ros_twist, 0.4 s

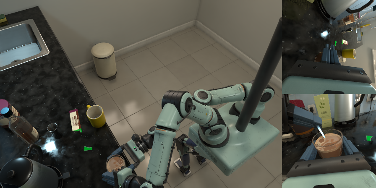R -1 646 50, -9 99 -14, 100 9 0, 79. L -34 696 104, 70 44 -56, 70 -29 65, 5. Camera -287 695 910, 52 -32 -79, -53 -85 0

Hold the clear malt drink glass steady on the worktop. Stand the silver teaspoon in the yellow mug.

right_twist: {linear: {x: 0.000, y: 0.000, z: 0.000}, angular: {x: 0.00, y: 0.00, z: 0.00}}
right_gripper: {position: 0.075}
left_twist: {linear: {x: 0.000, y: 0.003, z: 0.105}, angular: {x: 0.30, y: 0.22, z: -0.01}}
left_gripper: {position: 0.000}
